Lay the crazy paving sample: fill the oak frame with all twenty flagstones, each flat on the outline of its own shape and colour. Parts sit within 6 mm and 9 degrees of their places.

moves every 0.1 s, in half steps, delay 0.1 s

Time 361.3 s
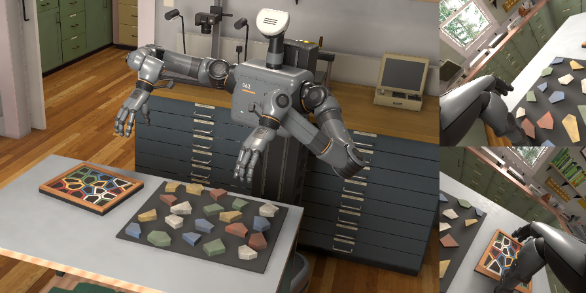C525 R439692678500600500443500418096t517487622i529606624m506607625r482607621e443657786 L533691607500600501558499582096t517513622i529394623m506393625r482393621e619697640

hold
Rm500498500
Rm500481499r501490501
Rm500456486r504458495
Ri500499500m500445464r505437468
Rm500459457r504449448
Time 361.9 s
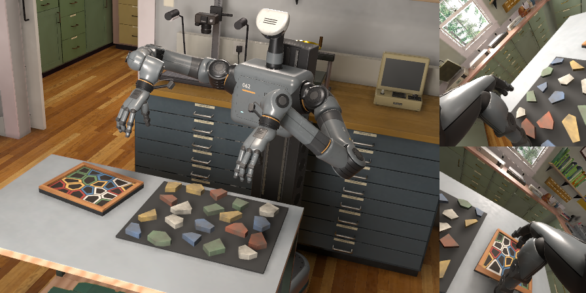C525 R439692678500600500443500418086t517487622i529606624m506573617r485578620e443657786 L533691607500600501558499582096t517513622i529394623m506393625r482393621e619697640

Rr501477454
hold
Rm500498494r500500492
Rm500500495
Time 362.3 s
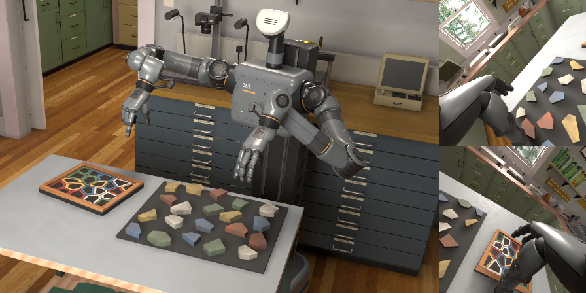C525 R439692678500600500443500418071t517487622i529605624m506544579r487540568e443657786 L533690606500600501558499582096t517513622i529394623m506393625r482393621e619697640

Rr500500499 B503500505
B509500519
L500502498 B518501538
R501502492 L501504492 B526501554
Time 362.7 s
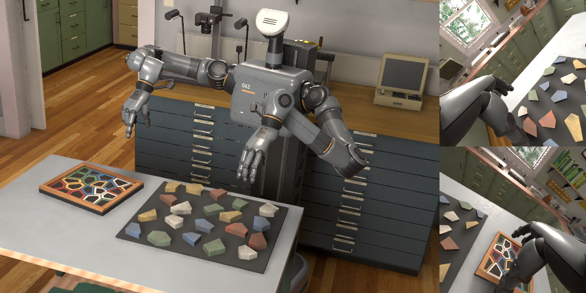C525 R440692672500600499446500416071t517487622i529605624m506544575r487540567e441657783 L537690604500600501555499584096t517513622i529394623m506393625r482393621e620697639

R502502488 L504504491 B530502562
B531502563
R502500500 B528502556
B522501543
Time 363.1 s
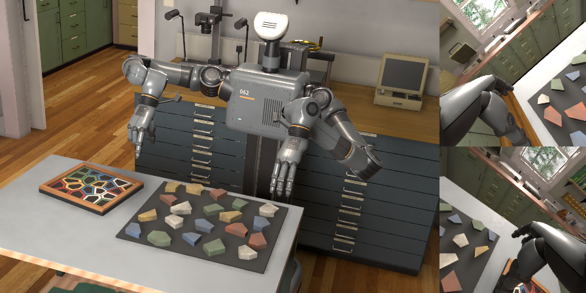C525 R450693640500600500461500408071t517487622i529605624m506544575r487540567e432658748 L556691590500600501540499592096t517513622i529394623m506393625r482393621e634697639

B514501527
R499496508 L497498506
R497498507 L495498505
L497496506
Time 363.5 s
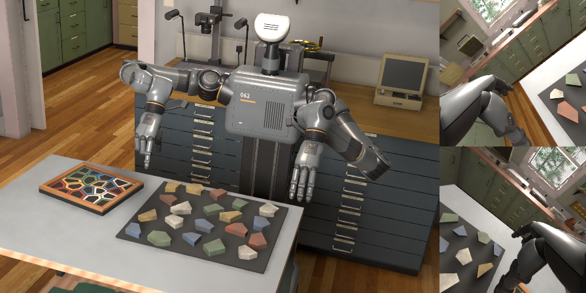C525 R457692624500600500469500405071t517487622i529605624m506544575r487540567e429658729 L568691583499600502532499595096t517513622i529394623m506393625r482393621e640697640

hold
hold
hold
hold
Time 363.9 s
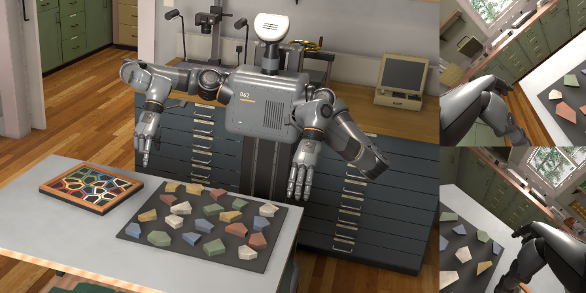C525 R456692626500600500469500405071t517487622i529605624m506544575r487540567e429657731 L567691584500600501532499595096t517513622i529394623m506393625r482393621e639697640

R500498502
hold
hold
R500502500t500503501i499492501 L504498501e508494501
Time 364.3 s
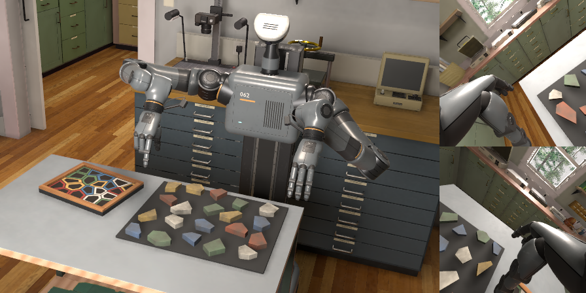C525 R456692626500600500469500405071t517487622i529605624m506544575r487540567e429657731 L567690584500600501532499595096t517513622i529394623m506393625r482393621e640697640

R500508500t500505501 L511494506500498500500e520484504
R500520500t500505501 L526484515500496500500e539470511
R502532500t500503501 L542474524500494500500e557452521
R506544503500504500500t500503501i500498501 L562462536500492500500e575440536
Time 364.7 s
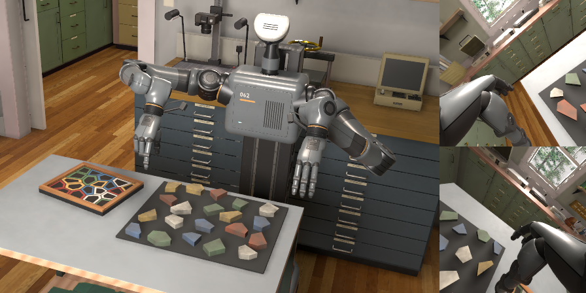C525 R456695625500600500469500405062t517492623i528597625m506544575r487540567e429658731 L571688586500600501530499595096t517513622i529394623m506393625r482393621e644693641

R509558506500508500500t500504500i500499500 L579454545500488500500e580438552
R522566510500518500500 L588446549500486500500e581436566
R536568515500532500500 L592444552502486500500e574442575
R551570520500546502500i500501500 L592444552502488500500e559452576
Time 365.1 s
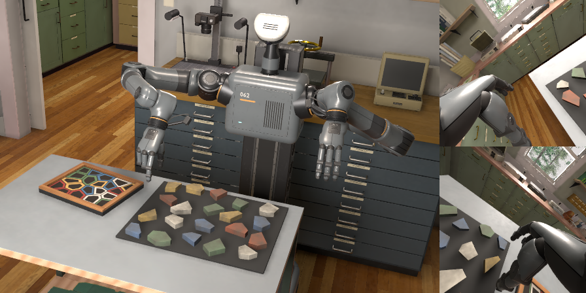C525 R460708627501600500459500409057t517496623i528596625m506544575r487540567e429661731 L589678595499600500521500598096t517513622i529394623m506393625r482393621e661680652

R561570522500556502500 L592444552502488500500e549464576
R567568523500560502500 L592444552502486498500e540476570
R565564524500560502500 L590446549502486498500e529488560
R557556523500554502500 L583450546500488498500e523492553
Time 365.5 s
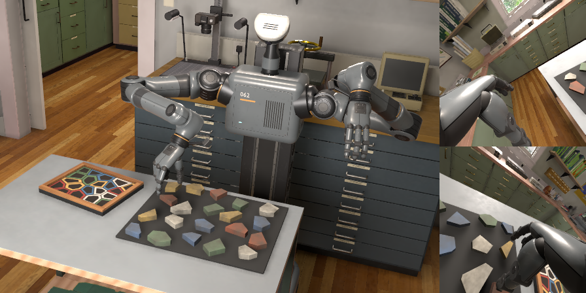C525 R473723632500600500426500433058t517496623i528597625m506544575r487540567e430671718 L609666606499600501511499599096t517513622i529394623m506393625r482393621e672673668

R549550519500544500500e529544434 L576454541500488500500e515492550
R536542513500530500500e523520451 L561464532502490500500e516492535
R521534508500518502500e514502466 L545474523502494498500e507492526
R509528504500510500500e508496481 L526486513e505492517
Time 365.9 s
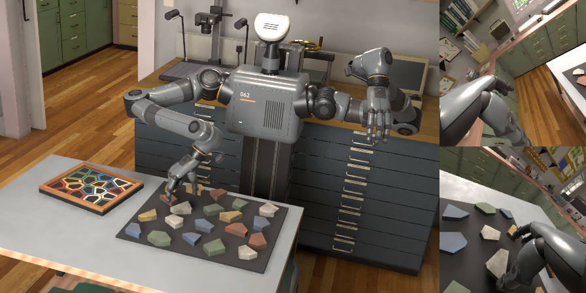C525 R482733635499600499410499457058t517496623i528597625m506544575r487540567e436680704 L623657614499600501504500600096t517513622i529394623m506393625r482393621e677672677

R502520500e504494491 L513492507500498500500e502494513
R500512500e501492496 L506496501500498500500
R500506502e501488496
R500502500 L500500500
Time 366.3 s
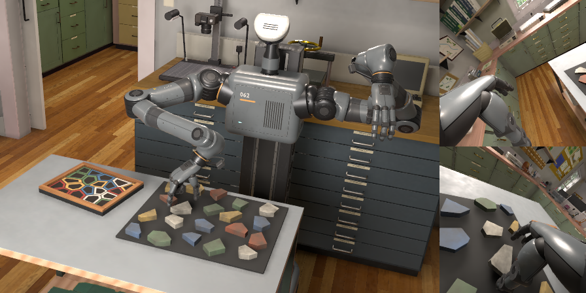C525 R483737636499600499408499460058t517496623i528597625m506544575r487540567e437679701 L626656615499600501503499600096t517513622i529394623m506393625r482393621e678671680

hold
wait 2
R498502500t500506500i500494500
R498506498
R497512495t500503500i500498500
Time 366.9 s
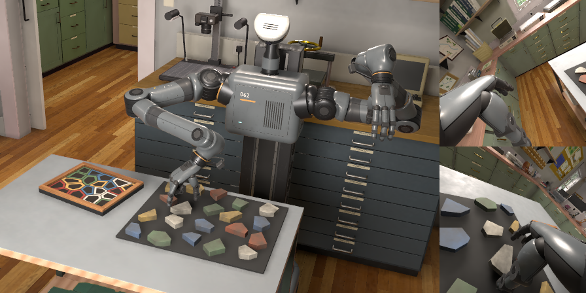C525 R483738635500600499409499460056t517498623i528595625m506544575r487540567e436678701 L626656615499600501503499600096t517513622i529394623m506393625r482393621e678670680

R497516495t500508501i500493501m500500499r500500499
R498518498500500502500t500501500i500498500m500499500r500501500
R500518500i500499500m500500501r500500501
R500516500m500500501r500500501
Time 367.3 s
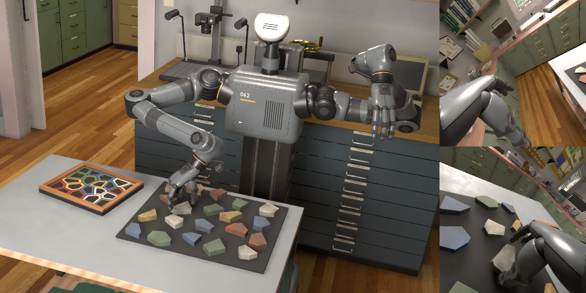C525 R482740635499600499409499460046t517504624i527589625m506544575r487540566e437679701 L626656615499600501503499600096t517513622i529394623m506393625r482393621e678670680

R500510500
hold
R500502502
hold
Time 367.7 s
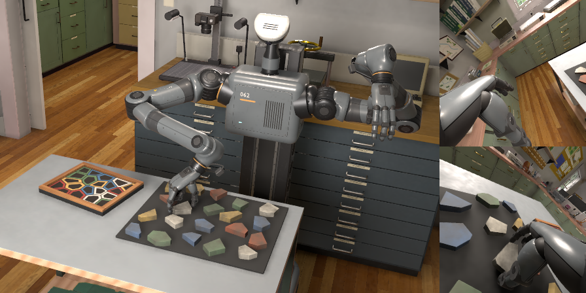C525 R482743634499600499409498460047t517503623i527590625m506544575r487540567e437680701 L626656615499600501503499600096t517513622i529394623m506393625r482393621e678670680

R500500500
Rt500503500i500498500
Rt500505500i500495500
Rt500505500
Rt500505500i500495500
Rt500505500i500495500
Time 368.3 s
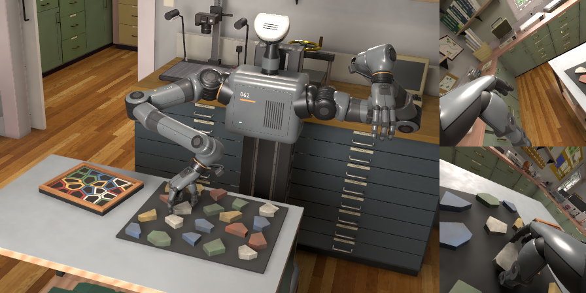C525 R482743635499600499409498460041t517507623i527586625m506544575r487540567e437680701 L626656615499600501503499600096t517513622i529394623m506393625r482393621e678670680

Rt500501500i500498500m500500499r500500499
Rt500505500i500495500m500500498r500500498
Rt500508500i499493500m500500497r500500497
R500498500m500500497r500500497
R500492500t501508500i500492499m500500497r500500497
R500484500m500500497r500500497
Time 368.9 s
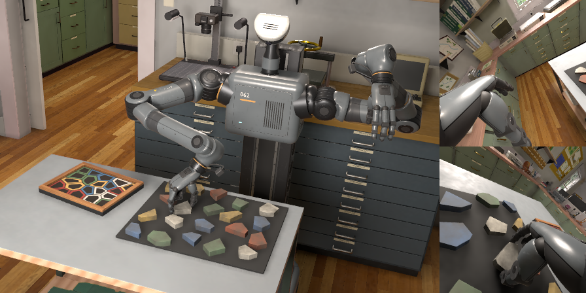C525 R482743635499600499409498460039t516508623i527584625m506544572r487540564e437680701 L626656615499600501503499600096t517513622i529394623m506393625r482393621e678670680

R500472500m500500497r500500497
R500464500m500500497r500500497
R498462502500502500500e496474499
R493466507500506500500i499493500m500500497r500501497e494466501
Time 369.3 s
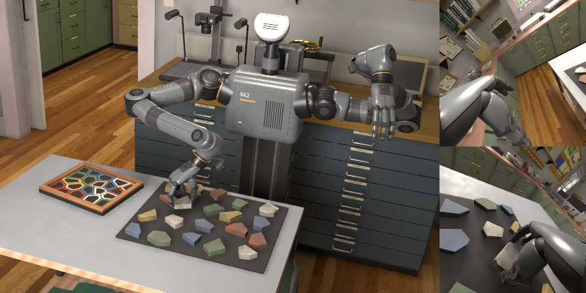C525 R482737635499600499408498460039t517508623i527584625m506544568r487540560e437678701 L626656615499600501503499600096t517513622i529394623m506393625r482393621e678670680

R477476516500514500500e490470512
R460488527502522500500m500500497r500501498
R442494540500532500500
R430498550500542500500m500501498r500501499
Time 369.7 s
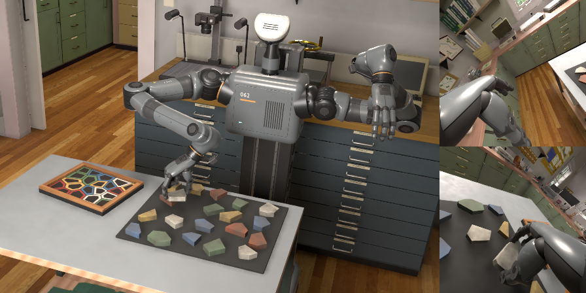C525 R476733639498600500404498472039t517508623i527584625m506544565r487542557e435672703 L626656615499600501503499600096t517513622i529394623m506393625r482393621e678670680

R420500556500548500500
R418500558502548500500
R416498560502548500500
R414498559502550500500
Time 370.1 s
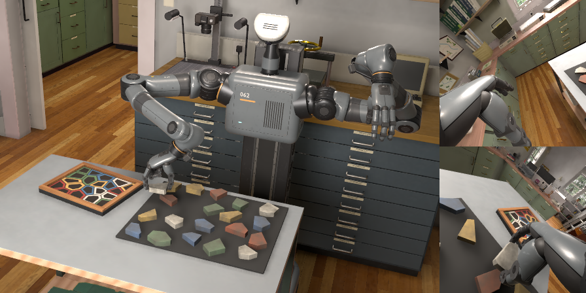C525 R459733651499600500400499507040t517508623i527584625m506545564r486542557e431668716 L626656615499600501503499600096t517513622i529394623m506393625r482393621e678670680

R414498559500550500500
R416500558500550500500
R418498556502548502500
R423498555502546502500
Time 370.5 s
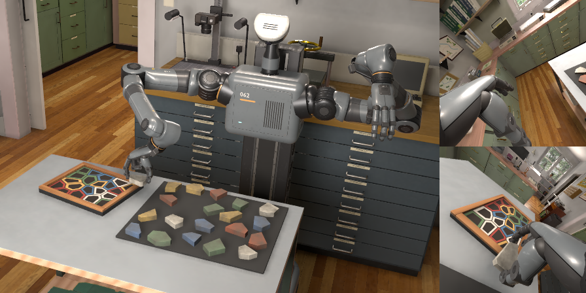C525 R442733663499600500408499539040t517508623i527584625m506545564r486542557e429663729 L626656615499600501503499600096t517513622i529394623m506393625r482393621e678670680

R432500548500540500500
R444502540500532500500
R460504527500522500500
R477508516502514500500
